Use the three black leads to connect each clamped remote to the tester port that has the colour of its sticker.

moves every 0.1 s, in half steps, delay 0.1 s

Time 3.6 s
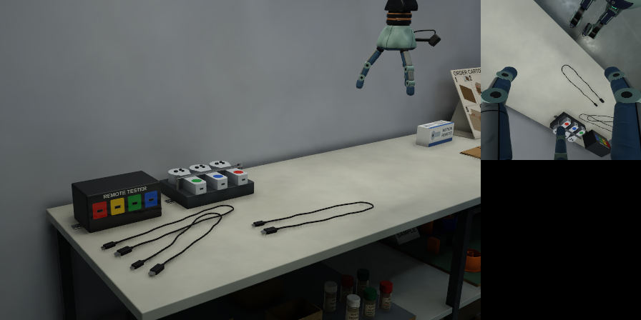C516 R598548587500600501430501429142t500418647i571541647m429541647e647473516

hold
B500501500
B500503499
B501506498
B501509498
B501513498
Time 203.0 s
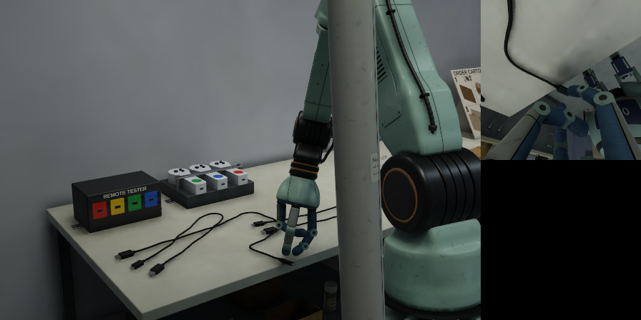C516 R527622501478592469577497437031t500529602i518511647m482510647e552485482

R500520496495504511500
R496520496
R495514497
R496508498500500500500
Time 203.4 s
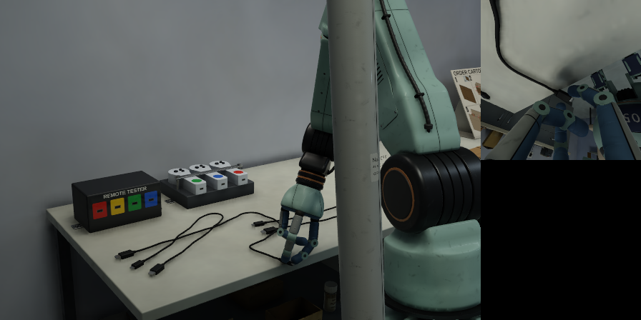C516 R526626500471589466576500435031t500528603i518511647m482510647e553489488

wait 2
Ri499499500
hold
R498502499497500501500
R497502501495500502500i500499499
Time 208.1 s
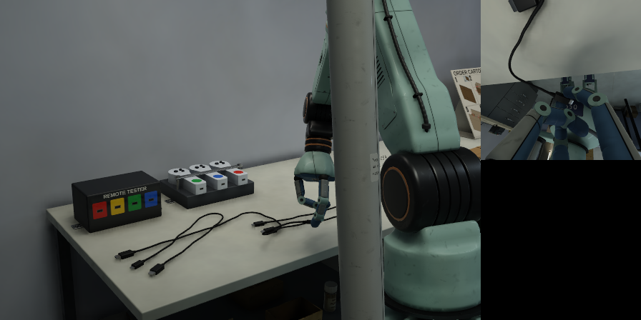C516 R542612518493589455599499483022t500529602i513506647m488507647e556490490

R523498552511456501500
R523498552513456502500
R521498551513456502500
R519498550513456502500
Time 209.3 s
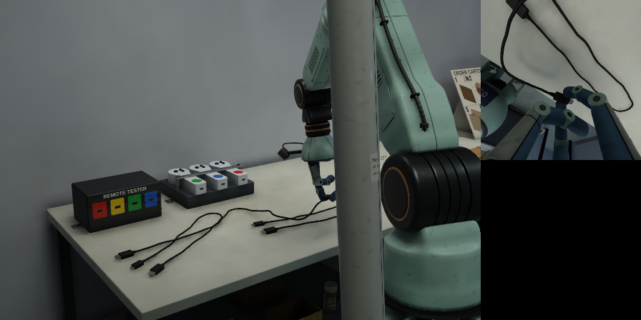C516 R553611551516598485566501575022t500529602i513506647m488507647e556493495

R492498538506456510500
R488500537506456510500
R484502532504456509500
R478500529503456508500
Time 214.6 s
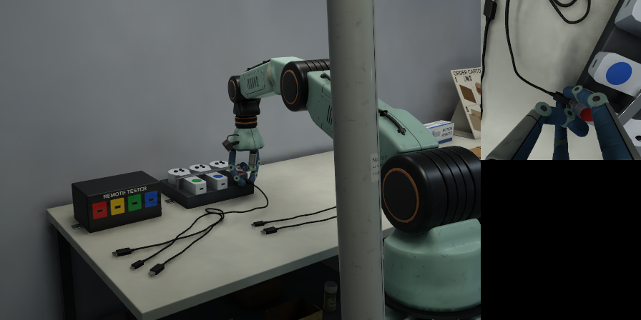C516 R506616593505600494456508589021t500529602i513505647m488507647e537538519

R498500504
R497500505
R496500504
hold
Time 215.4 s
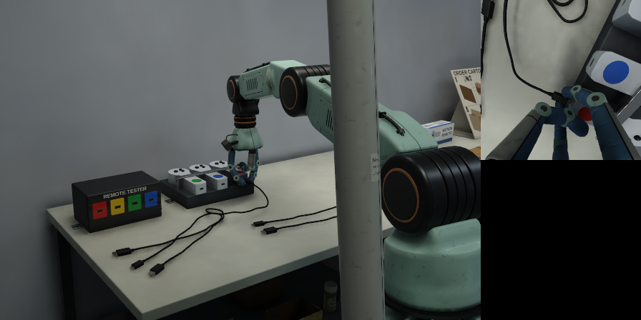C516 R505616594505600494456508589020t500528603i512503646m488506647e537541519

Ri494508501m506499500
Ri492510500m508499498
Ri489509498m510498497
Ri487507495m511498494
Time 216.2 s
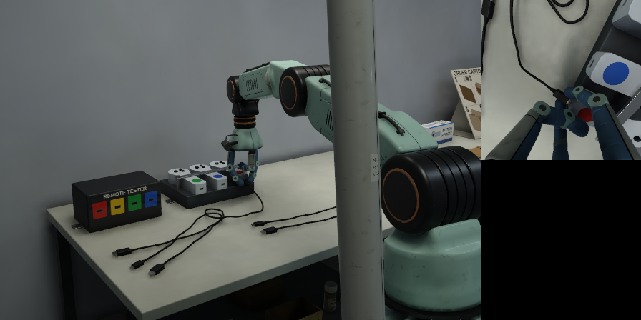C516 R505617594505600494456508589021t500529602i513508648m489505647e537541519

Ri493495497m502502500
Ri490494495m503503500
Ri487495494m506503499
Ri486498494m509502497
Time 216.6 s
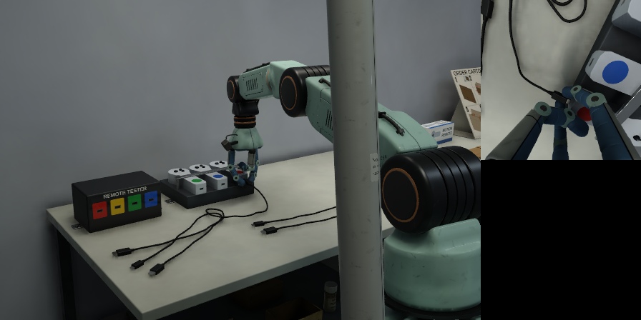C516 R505616594505600494456508589021t500529602i512503647m486507648e537542519

Ri486501494m513500495
hold
hold
Ri501506501m507496496
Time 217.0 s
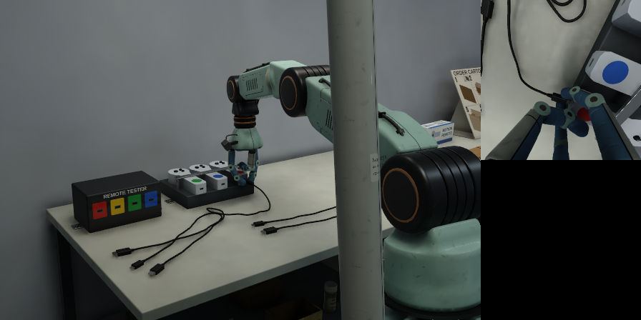C516 R505616594505600494456508589021t500529602i510503646m486508649e537542519

Ri501508501m510494494
Ri500510501m513492492
Ri496510500m513493492
Ri490507498m512496494
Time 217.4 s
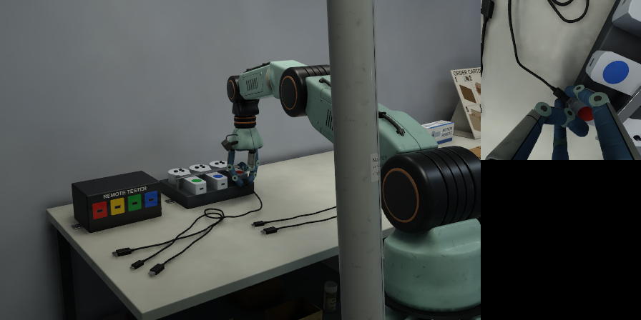C516 R505616594505600494456508589021t500529602i516508648m491503645e537541519

Ri485504496m509501497
Rm495508505
Rm490514507
Rm489518507
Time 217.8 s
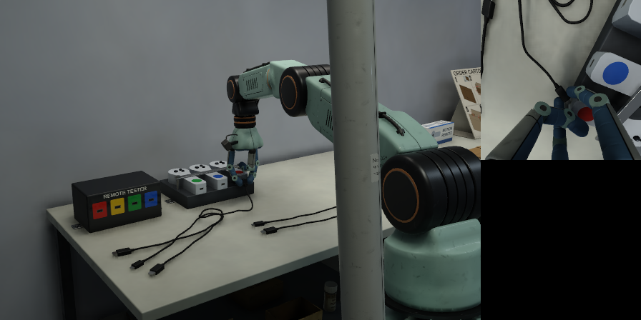C516 R505616594505600494455508589022t500529602i514510649m489504647e537541519

Rm495514503
Rm501504499
Rm508491495
Rm509490495
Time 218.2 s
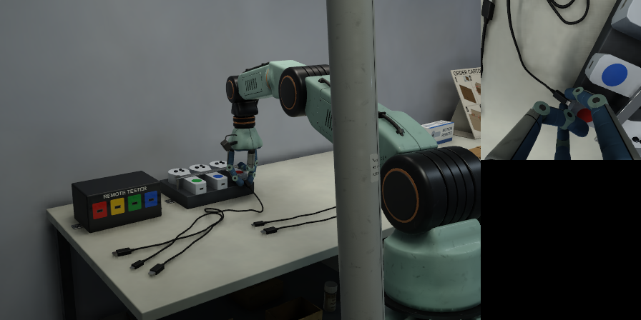C516 R505616594505600494455508589028t500529602i511509648m483516650e537541519

Rm506494497
Rm503500499
Ri488504496m502503499
Ri488503496m502503500
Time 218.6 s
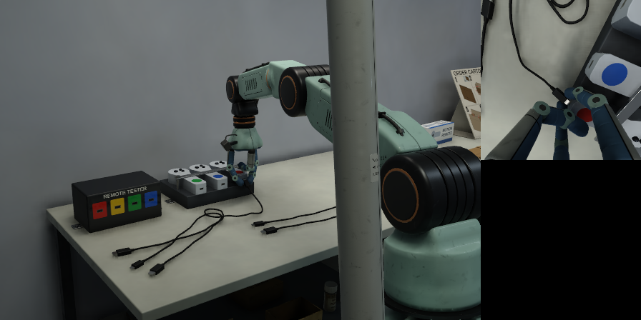C516 R505616594505600494455508589025t500528603i512509648m486511648e537541519

hold
hold
Rm503500499
hold
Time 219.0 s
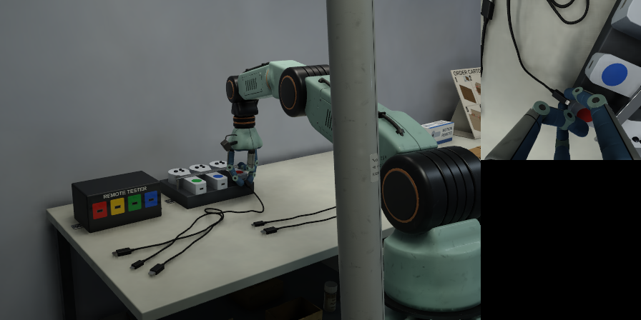C516 R505616594505600494455508589025t500529602i511508648m485513649e537541519

Rm503500499
hold
R505500503m503501499
R508500497502502501500
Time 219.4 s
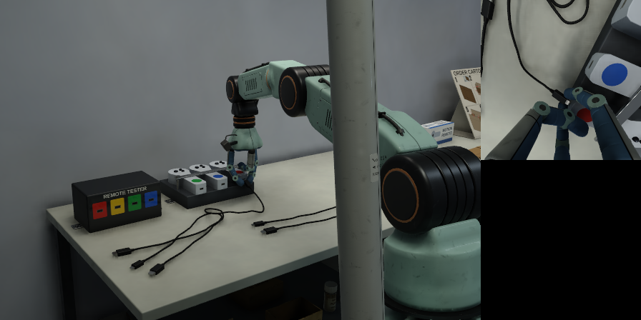C516 R505616594505600494455508589025t500528603i511508648m485513649e537541519

R513500493i489503496
R516504486504502502500m504499499
R516508481505502503500m505498498
R515512479507500504500i491501496m507497497
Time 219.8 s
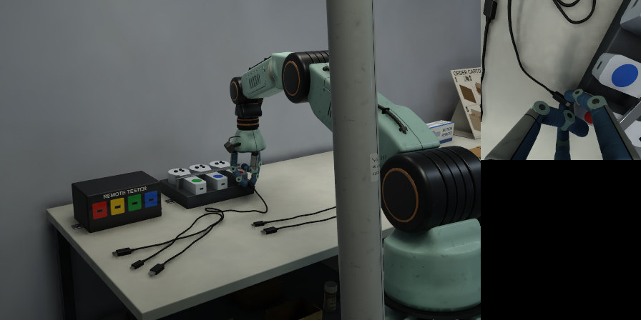C516 R507617591504600496456505590027t500529602i507511647m483515650e538534517

R515518479506500505500i490501496m508497497
R513522482506500505500
R509522487507500504500i489502496
R507524490505500503500m509497497
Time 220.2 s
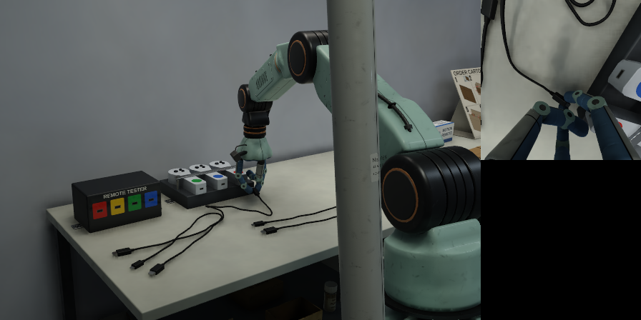C516 R510621587500600501456499590027t500529602i506511646m482515650e540524514

R503522495503500504500
R501516498
R502510501502500501500
hold
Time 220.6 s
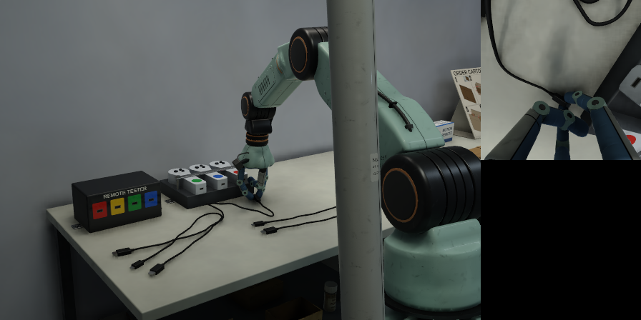C516 R511625586499600503456497590028t500528603i505512646m482516650e541522513

hold
hold
hold
Ri511506499m491505500
Rm487508500
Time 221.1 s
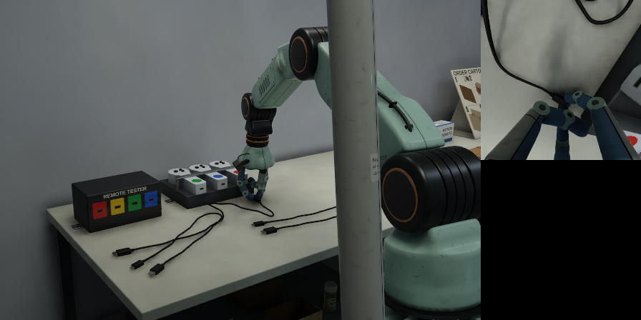C516 R511626586499600504456496590028t500529602i505512646m481515650e541522513

Ri511506498m484509499
Ri515505500m494502499
Ri513502501m501496498
Ri510499502m504494498
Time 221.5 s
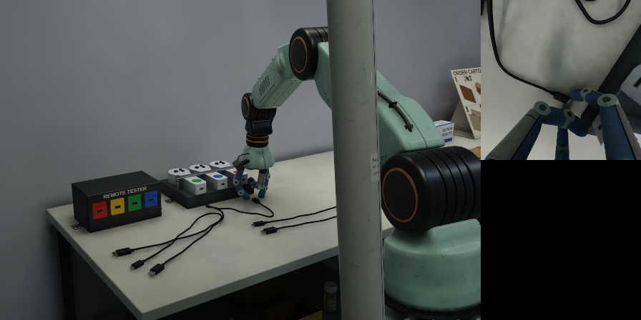C516 R511626586499600504456496590046t500528603i518518645m468523649e541522513

Rm503495498
Ri502498501
hold
Ri500499500
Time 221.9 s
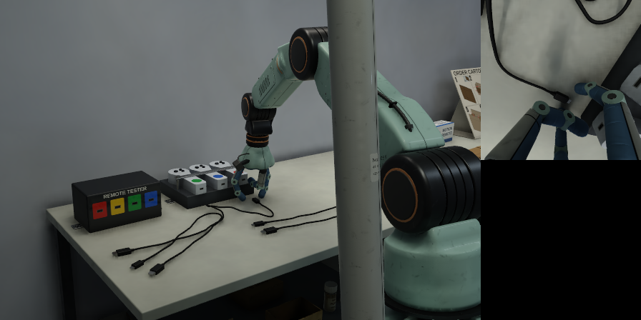C516 R511626586499600504456496590046t500529602i528517647m472516647e541522513

hold
hold
R501496498498500499500
R501490498495500497500
R502484496489500495500
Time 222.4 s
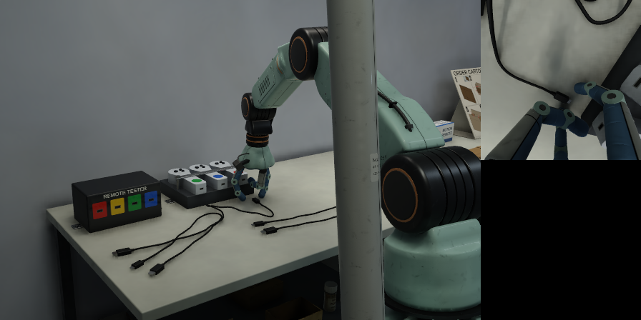C516 R511625586499600503456497590046t500529602i528517647m472516647e541522513

R505484494484500492500
R510492489484500492500
R513496487485500495500
R513500488488500496500
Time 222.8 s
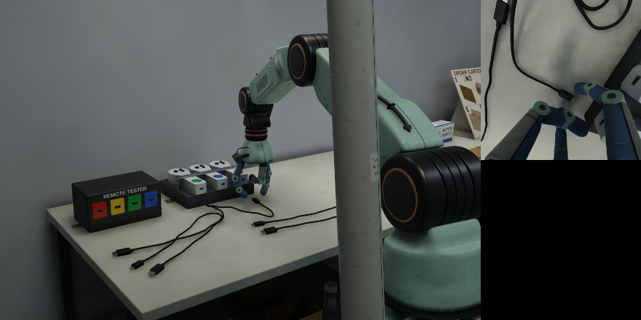C516 R512622585504600493456508589046t500528603i528517647m472516647e540526515

R509502491493500496500
hold
R501500498
hold
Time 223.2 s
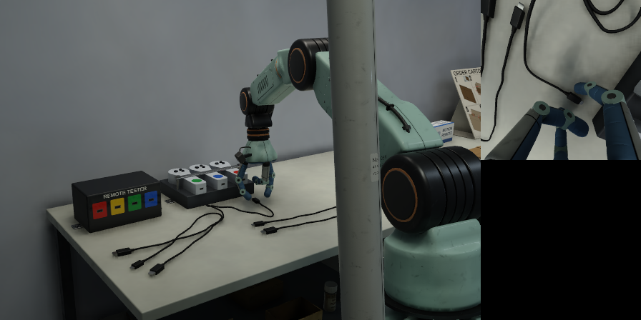C516 R514623582506599487456514589046t500529602i528517647m472516647e540527516

hold
Rt500489511i496497491m504498490
Rt500464528i507503495m494504495
Rt500432541i519510502m482511502
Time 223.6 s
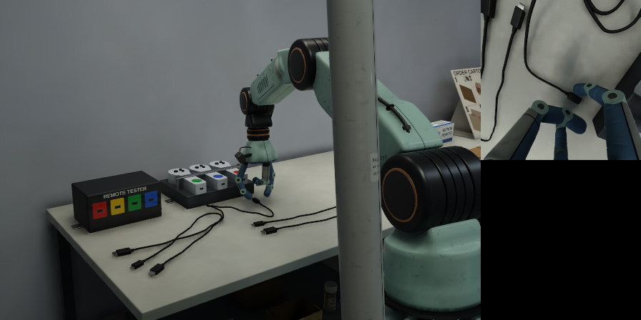C516 R514623582506599487456514589038t500522609i525515642m475515642e540527516

Rt500430531i526515505m475514505
Rt500440516i530518504m470517504
Rt500452503i525515502m474514502
hold
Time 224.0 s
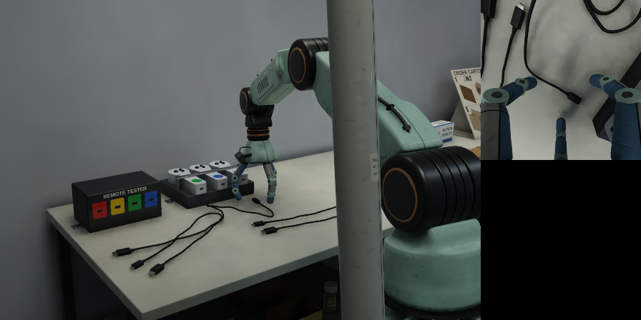C516 R514623582506599487456514589108t500442648i556532647m445532648e540527516

Rt500484498i509505499m490505499
Rt500496499i505503499m495503499
Rt500497499i504502499
hold
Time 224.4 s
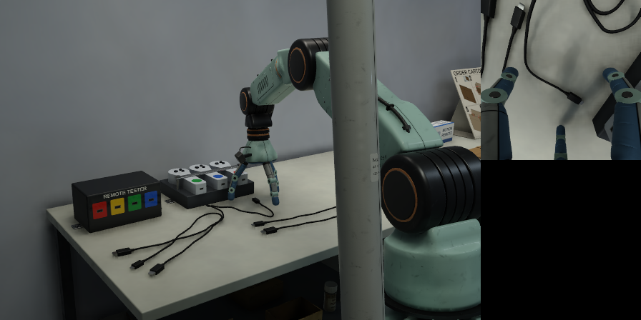C516 R514623582506599487456514589142t500419647i570540647m430540647e540527516

Rt500504500i495497500m505498500
Rt500513500i490494500m510494500
Ri490494500m510495500
Rt500509499i491495499m509495499
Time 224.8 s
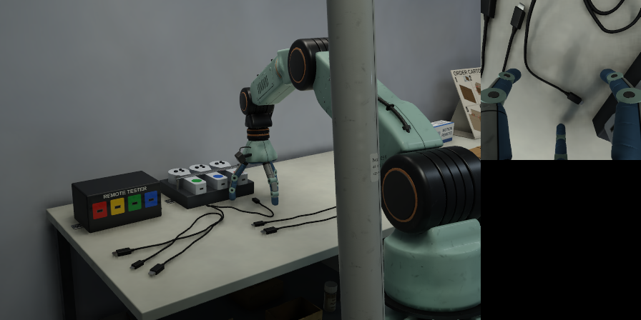C516 R514623582506599487456514589130t500427647i563536647m437536647e540527516

Rt500506500i491495500m509495500
Rt500505500i490494500m509495500
Rt500506500i490494500m510494500
Rt500507500i490494500m509494500
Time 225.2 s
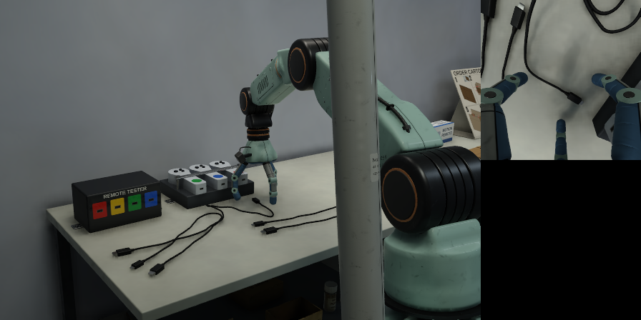C516 R514623582506599487456514589107t500435647i552530647m448530647e540527516

Rt500508500i490494500m509494500
Rt500508500i490494499m510494500
Rt500508500i490494495m510494496
Rt500508500i490494491m510494492
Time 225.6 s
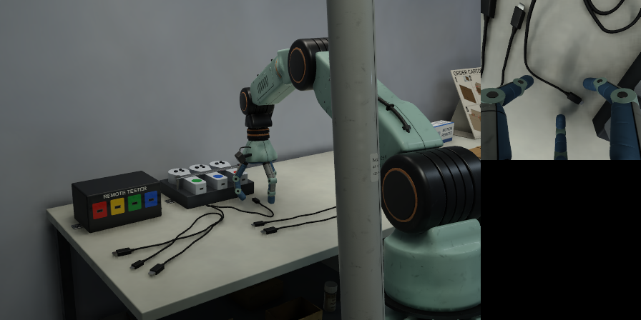C516 R514623582506599487456514589082t500445647i540523646m459523647e540527516

Rt500508500i489494488m511494487
Rt500511495i490494490m510495489
Rt500512492i491495495m509495494
Rt500512489i491495498m509495498
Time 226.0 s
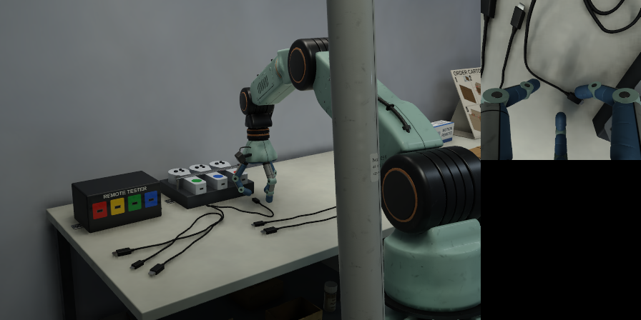C516 R514623582506599487456514589053t500457644i526515633m473516634e540527516

Rt500513490i490494499m511494499
Ri495497500m505497500
Rt500507497i496498500m505497500
Rt500505499i498499500
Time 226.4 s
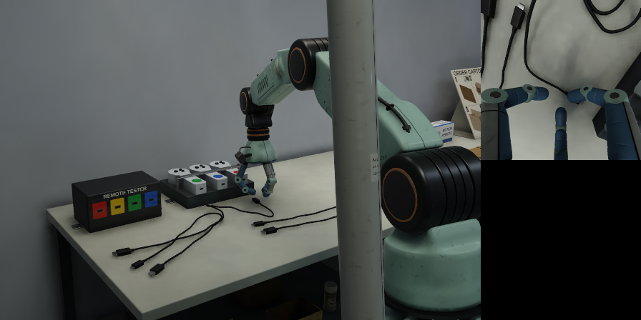C516 R514623582506599487456514589030t500472633i517510633m482510633e540527516

Rt500505500
Rt500504500
Rt500504499i497499498m503498498
Rt500509495i489493492m512493492
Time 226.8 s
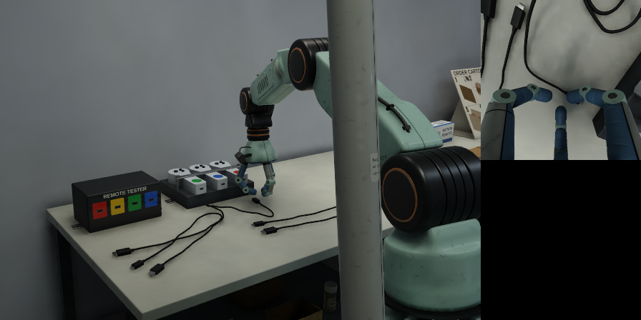C516 R514623582506599487456514589023t500477633i516509632m485509633e540527516

Rt500503499i496498498m504498498
Rt500508496i490494494m509495493
Rt500499503i506504505m493504504
hold
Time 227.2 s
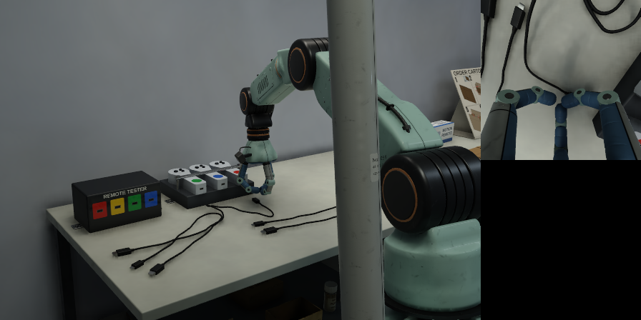C516 R514623582506599487456514589005t500485629i508504628m492504628e540527516

hold
hold
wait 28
R500502500
R500506500
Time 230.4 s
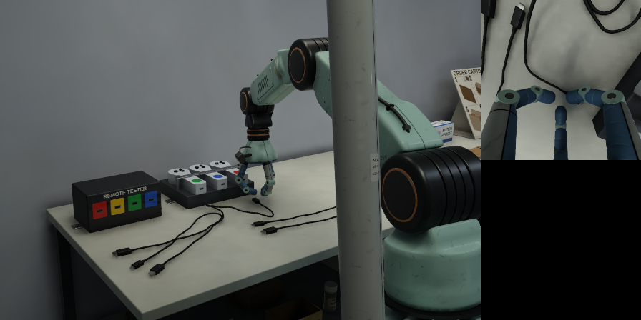C516 R514623582506599487456514589019t500482633i515509633m485509632e540527516

R500510500
R500512500
R500510500
R500510500
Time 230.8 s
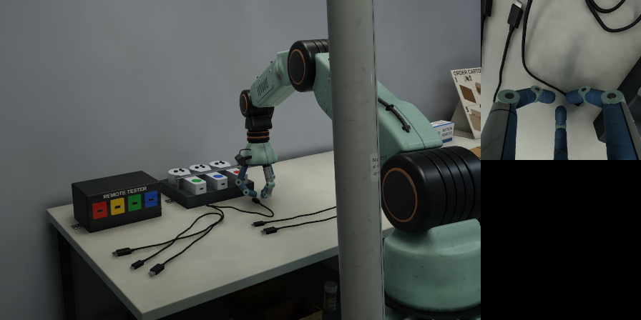C516 R514624582506599487456514589019t500482633i515509633m485509632e540528516

R500510500502498501500
R500510500
R500510500
R500512500
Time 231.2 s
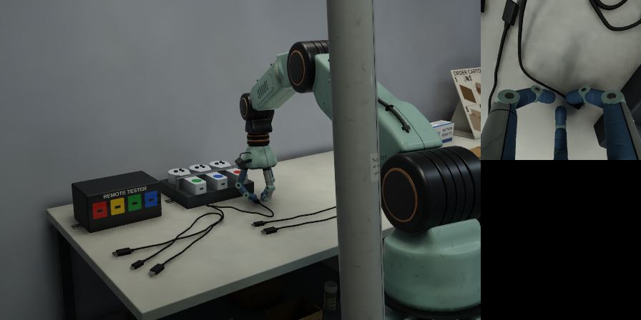C516 R514626582506599488455513588019t500482633i515509633m485509632e540529516

R499510502
R500508500
R500508500
R500506500
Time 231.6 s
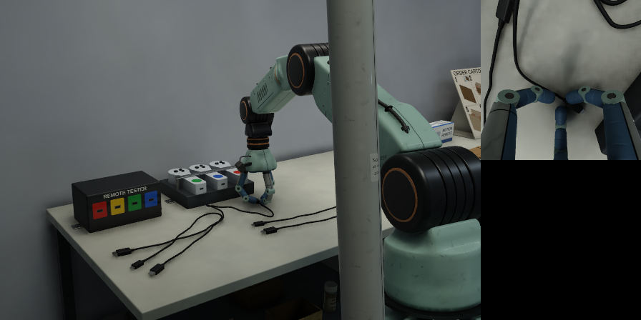C516 R514629582506599488455513588019t500482633i515509633m485509632e540530517

R500504500
R500504500
R500504500
R500504500
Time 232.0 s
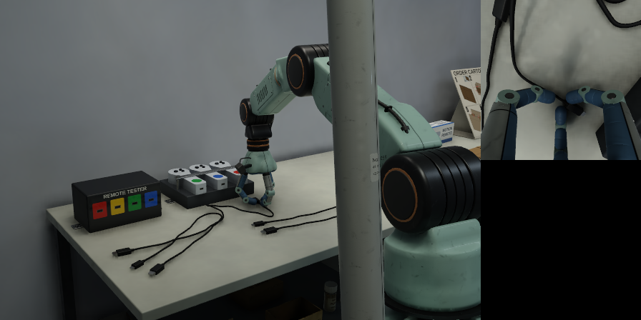C516 R514630583506599488455513588019t500482633i515509633m485509632e540531517

hold
R500504500
R500506500i501500500
R500500500
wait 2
